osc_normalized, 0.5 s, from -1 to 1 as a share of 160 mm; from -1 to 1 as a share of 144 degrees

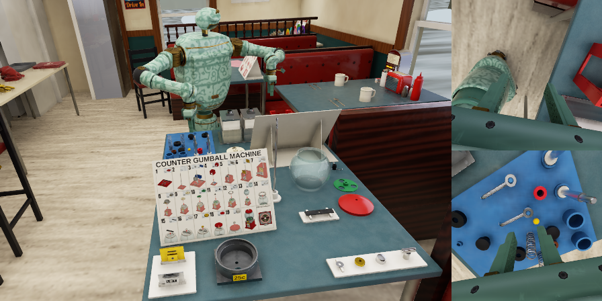R 479 -373 127, 0 1 -100, 72 -70 0, 32. L 413 265 179, 0 0 -100, 87 -49 0, 56. Base. Camera 1827 -1096 778, -73 51 -46, 59 81 -4

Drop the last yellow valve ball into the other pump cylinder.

[-0.019, -0.147, -0.421, 0.001, 0.000, 0.000, 0.41, 0.000, 0.000, 0.000, 0.000, 0.000, 0.000, -0.01, 0.000, 0.000, 0.000]
